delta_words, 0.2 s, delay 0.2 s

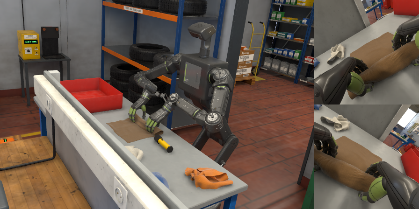R -55 803 1817, 7 98 -17, -82 -4 -57, 54, tips 15 13 124, 21 83 125, 4 80 125, -12 78 122, -28 81 109. L 37 801 1701, -13 98 13, 82 4 57, 41, tips 16 -24 124, 21 -79 125, 4 -80 125, -13 -78 122, -27 -78 109. Base. Camera 1670, 3 36 93, 100 -8 0

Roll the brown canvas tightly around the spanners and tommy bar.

R right 1 down 1 away 1 tipaway 0 close 17t500507500i500496500m500497500r500496500l500496500 L right 2 down 2 away 1 tipaway 0 close 14t499501500i500504500m500503500r500504500l500502500 B500500500
